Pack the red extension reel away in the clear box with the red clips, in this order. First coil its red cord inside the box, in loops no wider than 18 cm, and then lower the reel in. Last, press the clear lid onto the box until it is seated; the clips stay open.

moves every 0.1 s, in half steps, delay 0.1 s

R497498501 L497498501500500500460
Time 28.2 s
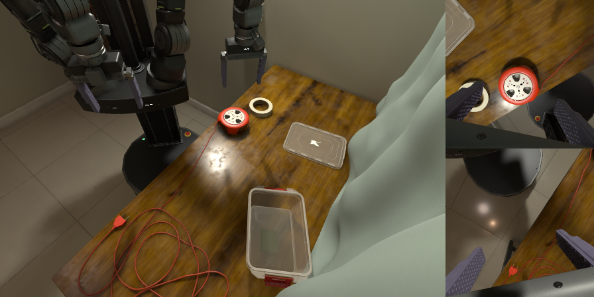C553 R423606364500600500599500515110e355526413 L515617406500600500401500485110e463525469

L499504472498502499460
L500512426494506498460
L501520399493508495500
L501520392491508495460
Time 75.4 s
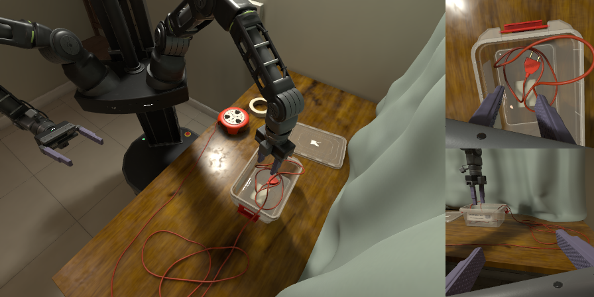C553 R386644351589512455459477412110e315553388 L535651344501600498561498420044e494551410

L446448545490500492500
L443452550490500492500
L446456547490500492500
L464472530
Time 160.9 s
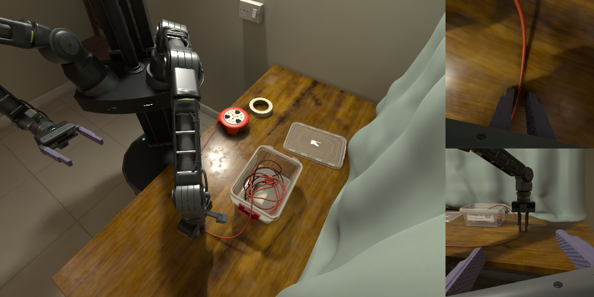C553 R385644352589512455459477412110e315552388 L479683300500600500451500413015e471584378

hold
hold
hold
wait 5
L508454513494492498500
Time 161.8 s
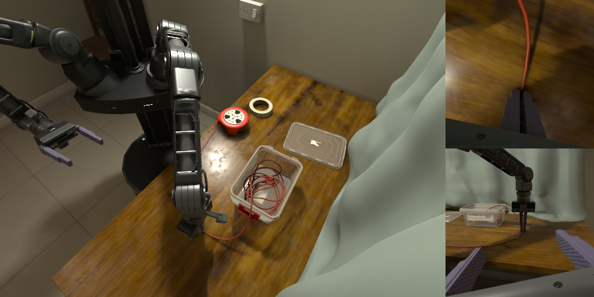C553 R385644352589512455459477412110e315553388 L479683300500600500451500413004e471584378

L512410525488484498500
L515390531485480499500
L515394531487480500500
L518396527487480500500
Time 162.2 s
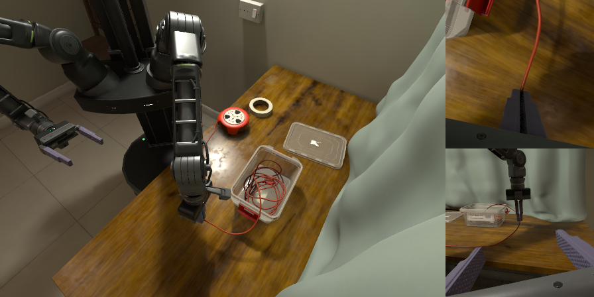C553 R385644352589512456459477412110e315553388 L482662306502599490464491407004e474559389

L519396526486478504500
L520394522482478509500
L523394520480478514500
L525396519479476518500
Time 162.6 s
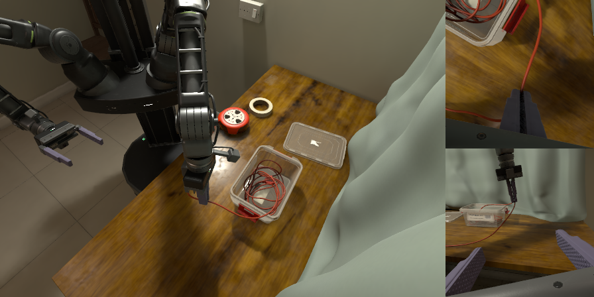C553 R385644352589512456459477412110e315553388 L486639310499597476480477405004e477543405

L528398518479476518500
L537408515481478519500
L550424513481482519500
L570446512483486518500
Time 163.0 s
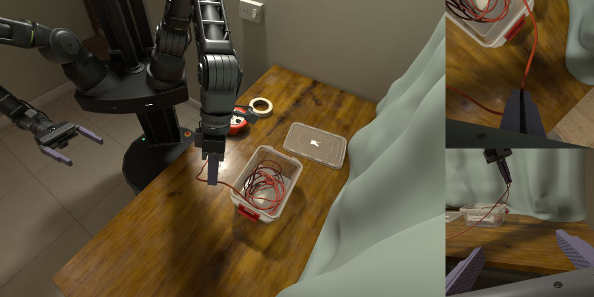C553 R385644352589512456459477412110e315553388 L493621313492592463499463407004e480537417

L586466509484490516500
L598484504484494516500
L604494504484494516500
L602508506485498514500
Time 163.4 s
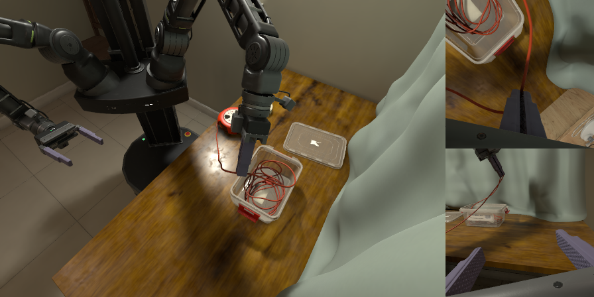C553 R385644352589512455459477412110e315553388 L512615315484586451510452413004e487538423

L597520508482504509500
L595534512482508504500
L591544519485508501500
L582548533489510496500
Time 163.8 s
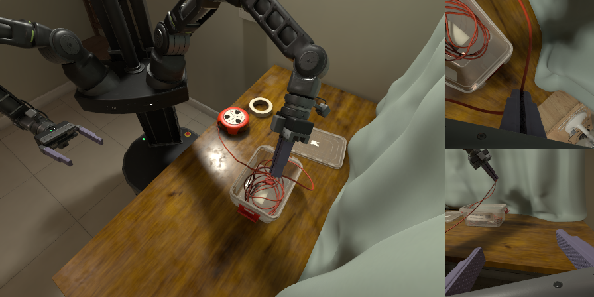C553 R386644352589512455459477412110e315553388 L534621317477578442510443419004e497546421

L570550548494514492500
L557554562499512491500
L544560574505508491500
L523566586520496496500
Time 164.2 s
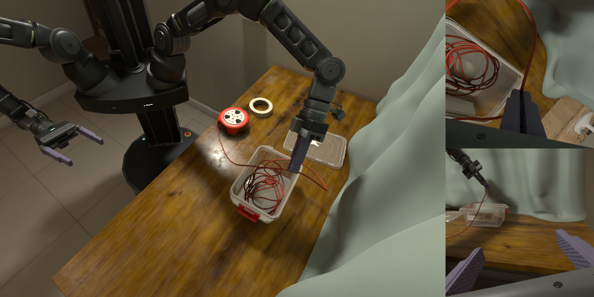C553 R386644352589512455459477412110e315553388 L549633328476578442500440420004e505554422

L503572590534484499500e494486513
L481574578544482496500
L470574562548482491500
L457578538546474495500
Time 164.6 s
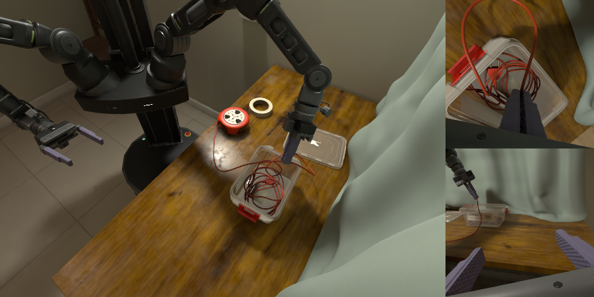C553 R386644352589512455459477412110e315553388 L547651346484592465509466406004e503551422

L449582520542462502500
L450578504533448507500
L458570492525434508500
L464560483516424508500
